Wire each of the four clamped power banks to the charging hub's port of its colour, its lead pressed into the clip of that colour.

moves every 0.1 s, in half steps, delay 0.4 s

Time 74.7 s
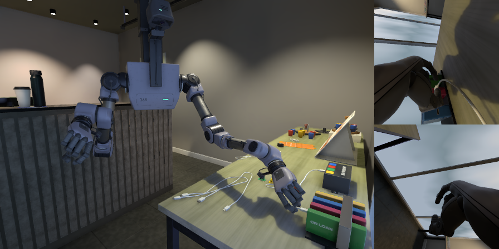C510 R411551381469573439577482439016t516525608i523568609m505544574r489540566l473538559e391569483 L594594390555568452556513582009t516471608i522436609m505457574r489460566l473462560e537553498

hold
L500500500
hold
Lt500497500i500501500
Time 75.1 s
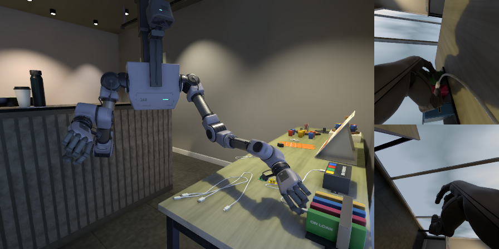C510 R411551381469573439577482439016t516525608i523568609m505544574r489540566l473538559e391569483 L597593388556566450555515582009t516471608i522436609m505457574r489460566l473462560e539550496

Lt500493500i500505500
Lt500494500
Li500505500
Lt500503500i500505500
Li500501500
Lt501496497i500505497m500500499r500500499l500500499
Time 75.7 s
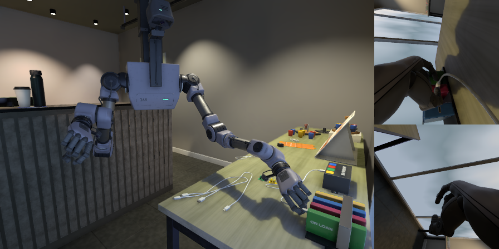C510 R411551381469573439577482439016t516525608i523568609m505544574r489540566l473538559e391569483 L597593387556566450555515582004t516467608i522439609m505457574r489460566l473462560e539550495

Lt502488494i499510493m500500497r500500497l500500497
Lt501490496i499508495
Lt501493498i500507497m500500497r500500497
Lm500500497r500500497l500500498
